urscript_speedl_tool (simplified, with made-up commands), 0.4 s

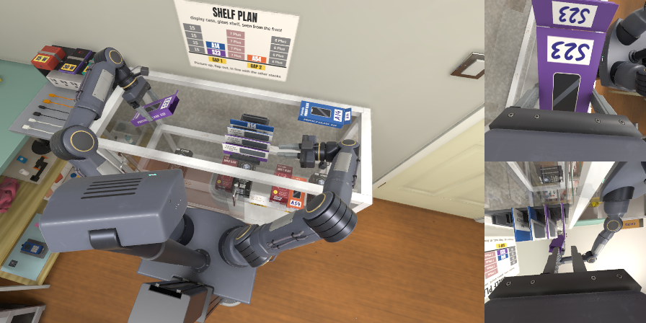R 140 735 410, -93 31 21, -22 0 -98, 22. L -363 726 597, 41 88 -22, -11 -19 -97, 91. Base. Camera 1949, -1 90 45, 100 1 0

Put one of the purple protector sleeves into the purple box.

right: speedl(in_tool([0.011, 0.001, 0.016, 0.01, 0.00, 0.00]), a=5)
right: rq_move(203)
left: speedl(in_tool([0.000, 0.000, 0.000, 0.00, 0.00, 0.00]), a=5)
left: rq_move(61)
set_base([0.000, 0.000, 0.000])
